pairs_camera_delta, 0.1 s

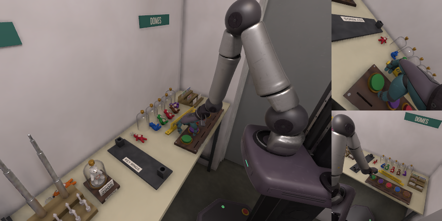R 119 119 880, 5 78 63, -92 -20 33, 63, tips 15 8 124, 24 86 125, 6 86 125, -10 40 66, -21 39 59. Base. Camera 1499, 0 -84 -54

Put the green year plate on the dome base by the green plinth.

position x=+0 y=+0 z=-1 grip=+1 thumb thumb_x=+0 thumb_y=+0 thumb_z=+0 index index_x=+0 index_y=+0 index_z=+0 middle middle_x=+0 middle_y=+0 middle_z=+0 ring ring_x=+0 ring_y=+0 ring_z=+0 little little_x=+0 little_y=+0 little_z=+0 | base forward=-1 left=-10 turn_left=-1.9
